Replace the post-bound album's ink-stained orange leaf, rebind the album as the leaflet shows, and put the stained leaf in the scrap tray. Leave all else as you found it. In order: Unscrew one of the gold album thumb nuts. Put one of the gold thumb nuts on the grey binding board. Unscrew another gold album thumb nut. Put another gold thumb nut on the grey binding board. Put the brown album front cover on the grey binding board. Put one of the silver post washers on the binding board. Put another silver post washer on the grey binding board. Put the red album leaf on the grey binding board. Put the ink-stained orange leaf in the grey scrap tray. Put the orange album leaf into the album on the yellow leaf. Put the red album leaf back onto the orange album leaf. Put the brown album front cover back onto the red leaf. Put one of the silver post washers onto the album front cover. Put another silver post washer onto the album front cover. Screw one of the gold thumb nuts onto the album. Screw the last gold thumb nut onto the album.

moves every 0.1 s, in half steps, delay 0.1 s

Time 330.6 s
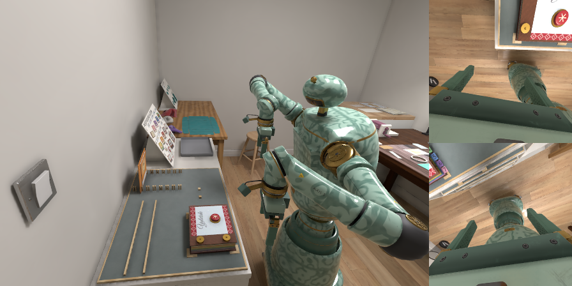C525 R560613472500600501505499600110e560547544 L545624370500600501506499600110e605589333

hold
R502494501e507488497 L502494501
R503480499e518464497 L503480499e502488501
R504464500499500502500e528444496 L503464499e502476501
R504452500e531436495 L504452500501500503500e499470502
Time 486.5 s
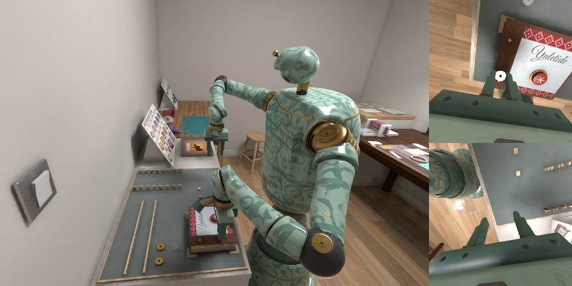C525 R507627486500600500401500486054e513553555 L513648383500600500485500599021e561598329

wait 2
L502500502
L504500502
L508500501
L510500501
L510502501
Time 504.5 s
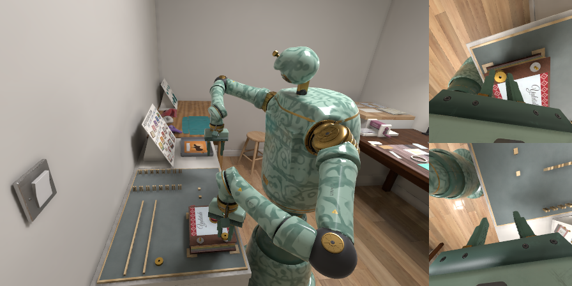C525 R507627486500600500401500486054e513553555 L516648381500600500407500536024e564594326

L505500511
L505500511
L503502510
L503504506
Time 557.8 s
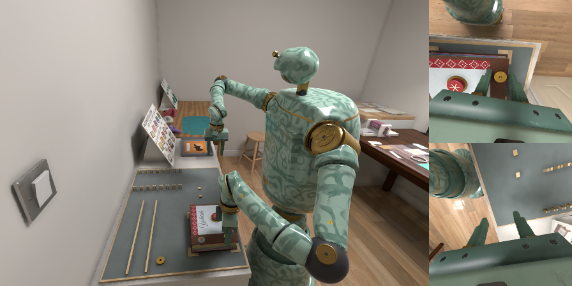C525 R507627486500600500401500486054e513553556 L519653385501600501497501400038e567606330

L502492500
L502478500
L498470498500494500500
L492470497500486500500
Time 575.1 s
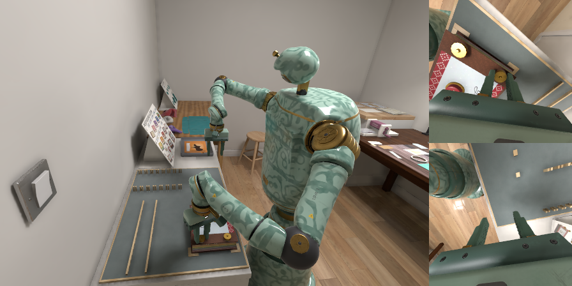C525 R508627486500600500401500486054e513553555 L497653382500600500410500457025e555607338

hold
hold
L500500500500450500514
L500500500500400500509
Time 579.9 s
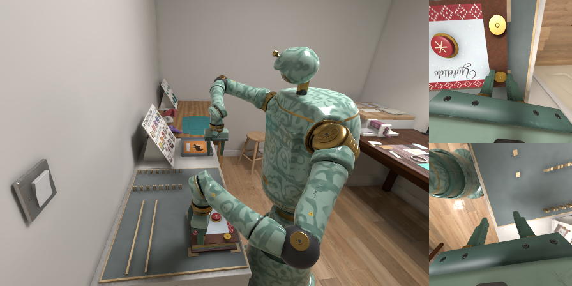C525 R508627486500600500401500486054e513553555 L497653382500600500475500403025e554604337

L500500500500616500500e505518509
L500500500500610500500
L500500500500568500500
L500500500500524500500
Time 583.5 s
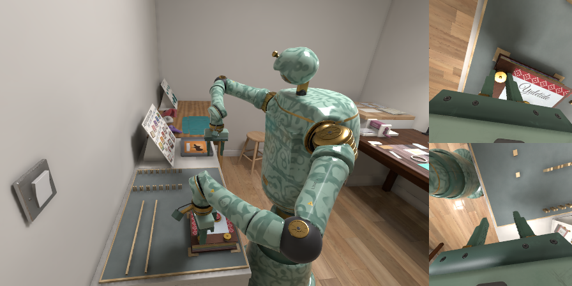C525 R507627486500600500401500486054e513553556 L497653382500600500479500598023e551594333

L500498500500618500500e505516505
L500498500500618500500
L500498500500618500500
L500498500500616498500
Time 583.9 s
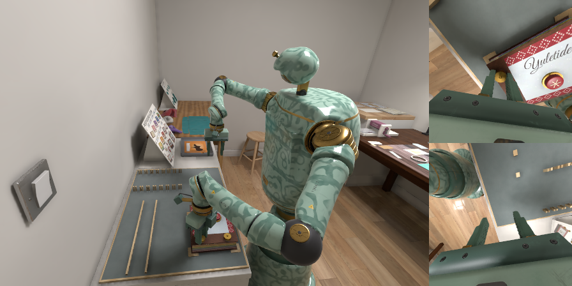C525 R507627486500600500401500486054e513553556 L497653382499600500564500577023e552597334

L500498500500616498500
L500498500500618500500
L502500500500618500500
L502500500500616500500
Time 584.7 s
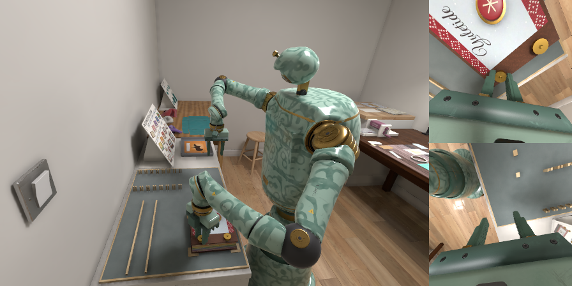C525 R508627486500600500401500486054e513553555 L497653382500600500561500421023e553602336

L500500500500616500500
L500500500500616498500e503516508
L500500500500618498500
L500500500500618500500
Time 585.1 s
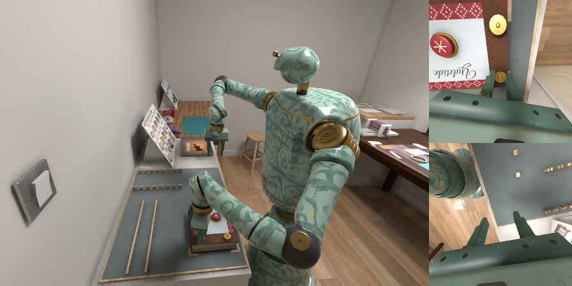C525 R508627486500600500401500486054e513553555 L497653382500600500477500403023e554604337

L500500500500616500500
L500500500500608500500e505516509
L500500502500568500500
L500500502500524500500
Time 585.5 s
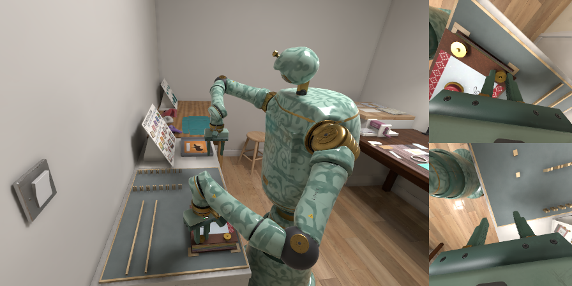C525 R508627486500600500401500486054e513553556 L497653382500600500411500455023e555607338

hold
hold
L500500500500450500514
L500500500500400500511
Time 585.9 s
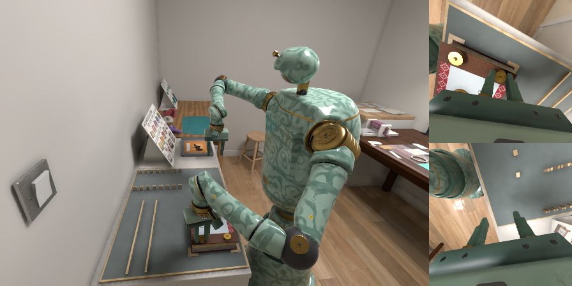C525 R508627486500600500401500486054e513553555 L497653382500600500406500465023e555608339

L500498500500382502500
L502498502500382502500
L502498500500384500500e497492494
L502498500500384500500
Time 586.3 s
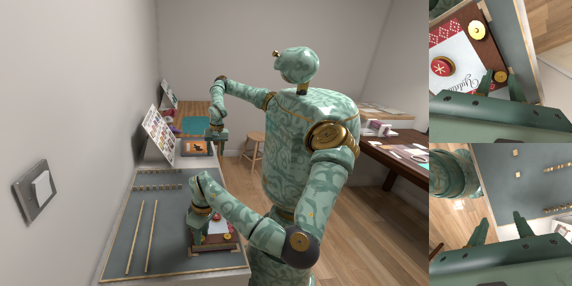C525 R507627486500600500401500486054e513553556 L497653382499600500462500407034e554604337

L500498500500382500500
L500498500500382500500
L502500500500384500500
L502500500500384500500
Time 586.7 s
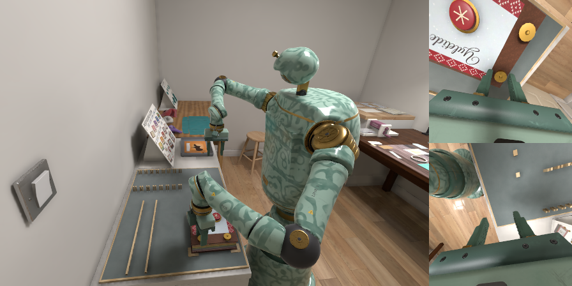C525 R507627486500600500401500486054e513553556 L497653382500600500549500413034e553602336

L500498500500382500500e498494498
L500498500500382500500
L502498502500384500500
L502498500500384500500
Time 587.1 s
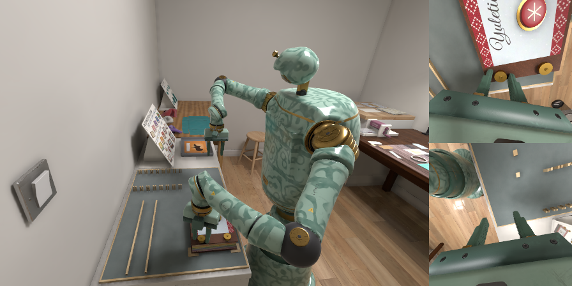C525 R507627486500600500401500486054e513553556 L497653382500600500599500483034e553600335

L500498500500384500500
L500500500500382500500
L500498500500382500500
L502498500500382500500e498494498
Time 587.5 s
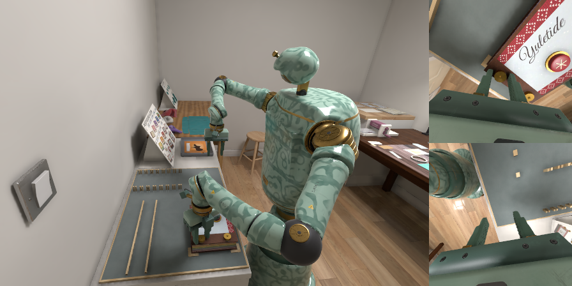C525 R507627486500600500401500486054e513553556 L497653382500600500575500567034e552597334

L502498500500384500500
L500500500500384500500
L500500500500382500500
L500498502500382500500
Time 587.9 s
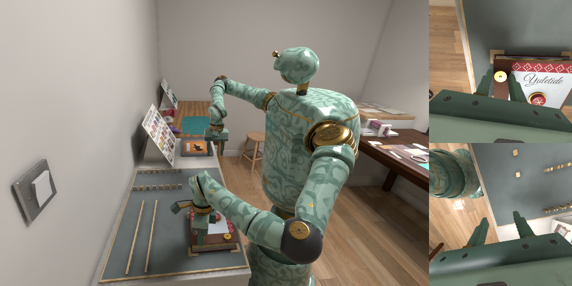C525 R508627486500600500401500486054e513553556 L497653382500600500495500600034e551595333

L502498502500382502500
L502498500500400502466
L502498500500484500500
L500500500500572500500
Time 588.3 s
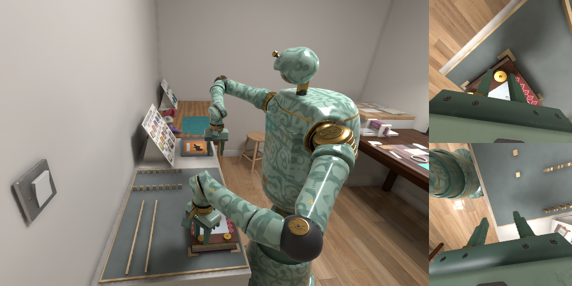C525 R507627486500600500401500486054e513553556 L497653382499600500421500562029e550592332

L500500500500610500500e505516505
L500500500500618498500
L500500500500618498500
L500500500500618500500
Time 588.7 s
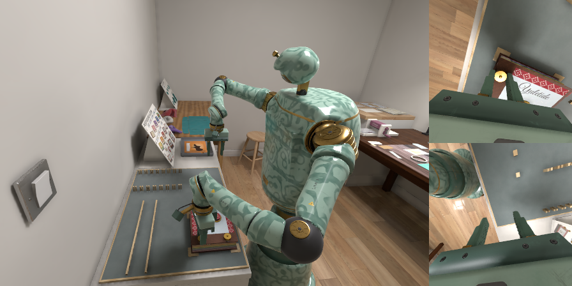C525 R508627486500600500401500486054e513553556 L497653382500600500479500598024e551594333

L500500502500618500500
L500500502500618500500
L500500502500618500500
L500500502500618500500e505516505
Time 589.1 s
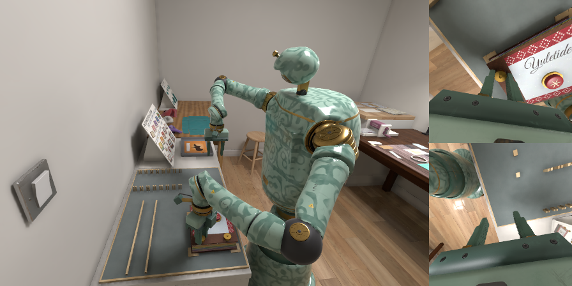C525 R508627486500600500401500486054e513553555 L497653382500600500563500577024e552596333

L500500502500618500500
L500500502500618500500
L500500502500618500500
L500500502500618500500
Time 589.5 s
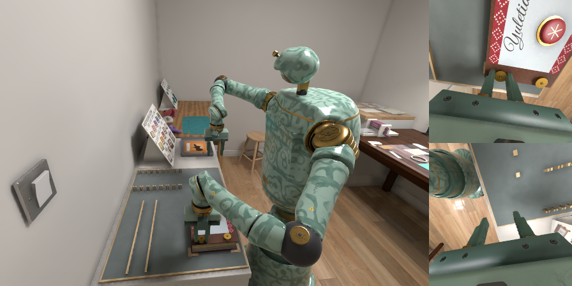C525 R508627486500600500401500486054e513553555 L497653382500600500600500499024e552599334

L502500502500618498500e503516508
L502500502500618498500
L502500502500618500500
L502500502500618500500
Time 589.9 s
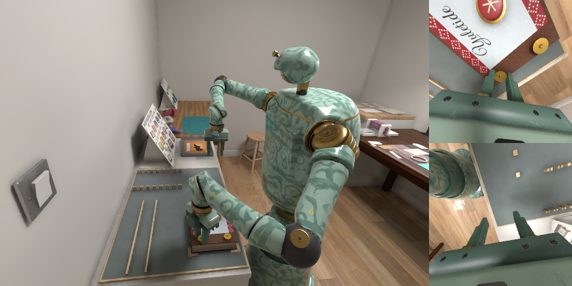C525 R507627486500600500401500486054e513553556 L497653382500600500561500421024e553602336

L502500502500618498500
L502500502500618498500
L502500500500618500500e505518507
L502500500500618500500
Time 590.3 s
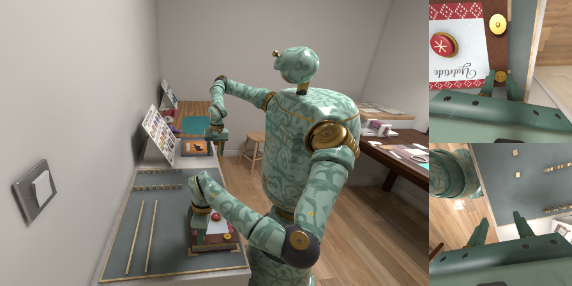C525 R507627486500600500401500486054e513553556 L497653382500600500476500403024e554604337

L502500500500616500500
L502500500500610500500
L502500500500568500500
L502500500500524500500
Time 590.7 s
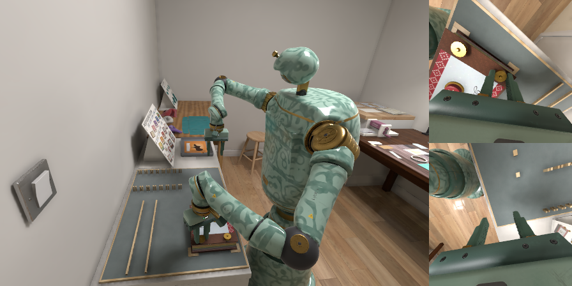C525 R507627486500600500401500486054e513553556 L497653382500600500410500456024e555607338

hold
hold
L502500500500456500514
L502500500500412500509e498494498
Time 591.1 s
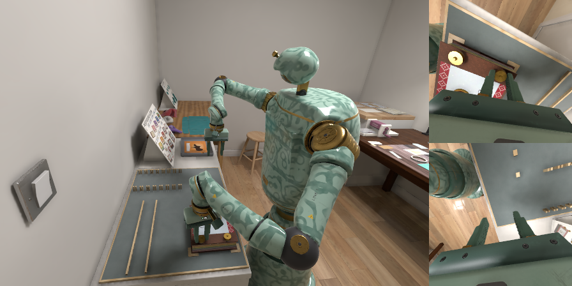C525 R507627486500600500401500486054e513553556 L497653382499600500406500465024e555607338

L500500500500398500500
L500498500500398500500
L500498500500398500500
L500500500500398500500
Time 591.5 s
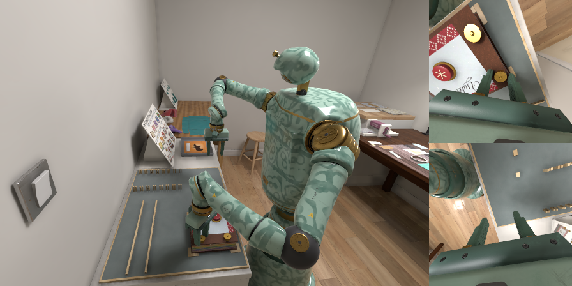C525 R507627486500600500401500486054e513553555 L497653382500600500452500412033e554605337

L502500500500398500500
L502498500500396502500e500494496
L500498500500398500500
L500498500500398500500
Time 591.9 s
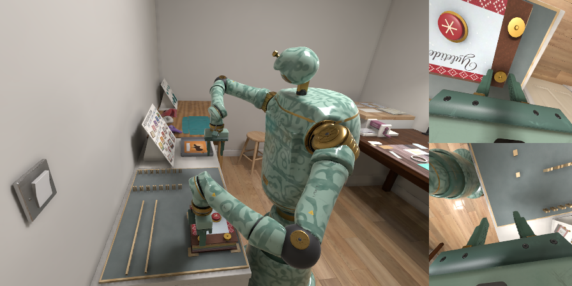C525 R507627486500600500401500486054e513553555 L497653382500600500529500404033e554603336

L500498500498398500500
L502500500500398500500
L500498500500396500500
L500498500500396500500e498496498
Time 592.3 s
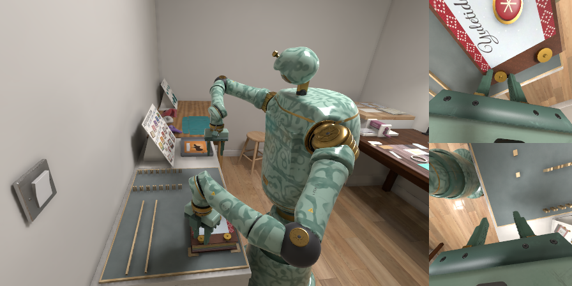C525 R507627486500600500401500486054e513553556 L497653382500600500588500452033e553600335

L502500502500398500500
L502500502500406500500
L500498500500440500500
hold
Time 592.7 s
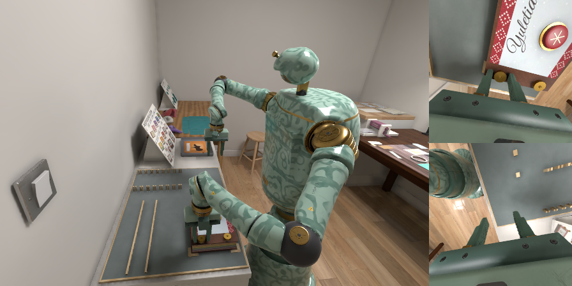C525 R507627486500600500401500486054e513553556 L497653382500600500596500526033e552599334

L500500500500498500500
hold
L502498500500508500467
L502498500500550500500
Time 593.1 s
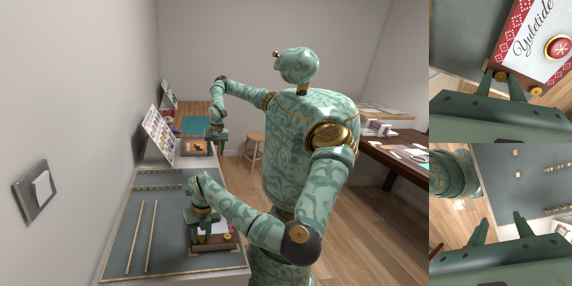C525 R507627486500600500401500486054e513553556 L497653382500600500594500535033e552598334

L500500500500596500500
L500498500500616500500
L500498500500612500500
L500498500500584500500
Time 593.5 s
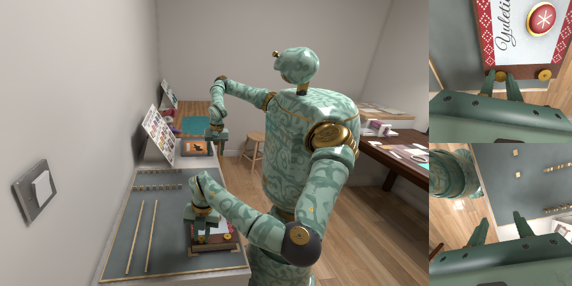C525 R508627486500600500401500486054e513553556 L497653382500600500597500477024e552600335

L500498500500556500500
L500498500500544500500e503510506
L500498500500540500500
L500498500500540500500
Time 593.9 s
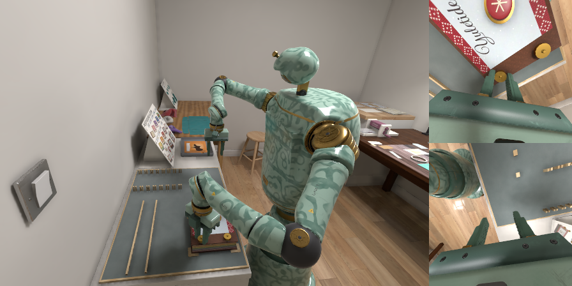C525 R507627486500600500401500486054e513553556 L497653382500600500574500433024e553601335

L500498500500540500500
L500498500500540500500
L500498500500540500500
L500498500500540500500
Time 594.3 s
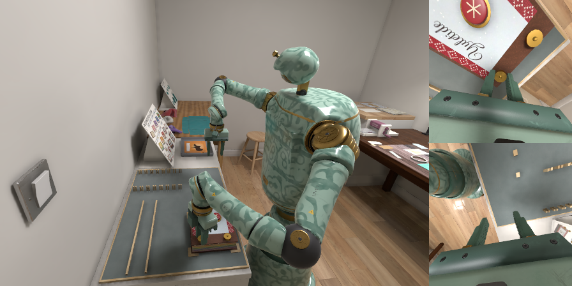C525 R508627486500600500401500486054e513553556 L497653382500600500551501414024e553602336

L500498500500540500500
L500498500500540500500
L500498500500540500500
L500498500500540500500
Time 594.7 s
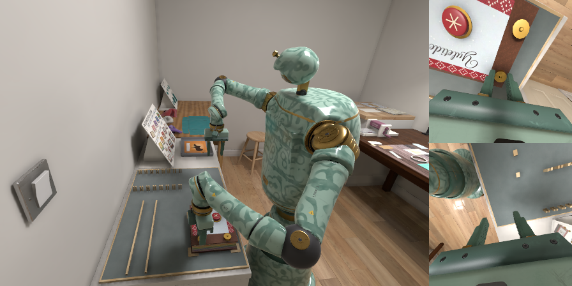C525 R508627486500600500401500486054e513553556 L497653382500600500523501403024e554603336

L500498500500540500500
L500498500500540500500
L500500500500500500500
hold
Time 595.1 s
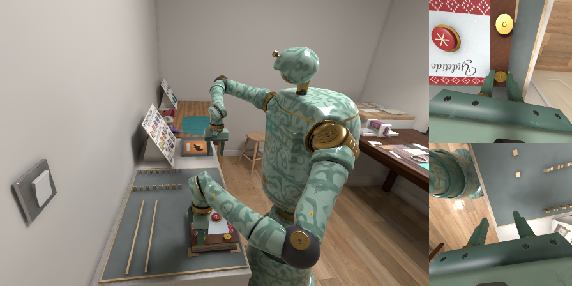C525 R507627486500600500401500486054e513553556 L497653382500600500494500400025e554604336

hold
hold
hold
L502500500500502500500
L502500500500518500500
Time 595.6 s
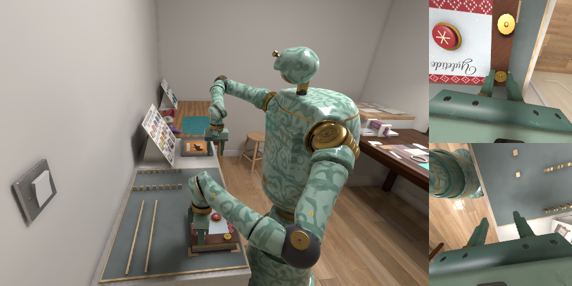C525 R507627486500600500401500486054e513553556 L497653382500600501501501400025e554603336

L502500500500538500500
L502500500500548500500
L502500500500550500500
L500498500500550500500
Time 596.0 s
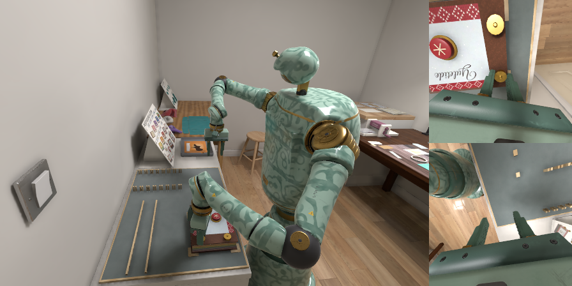C525 R508627486500600500401500486054e513553556 L497653382500600501478500402025e554604336

L500498500500546500500
L500498500500526500500
hold
hold
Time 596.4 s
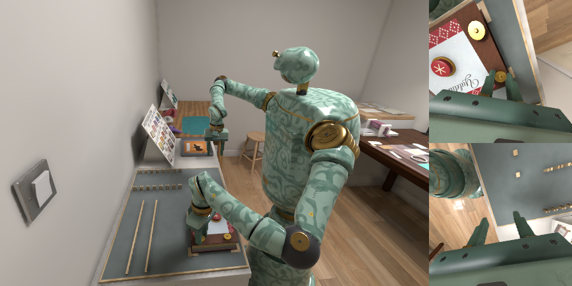C525 R507627486500600500401500486054e513553556 L497653382500600501451500413023e554604337

L500498500500504500515
hold
hold
L502500500
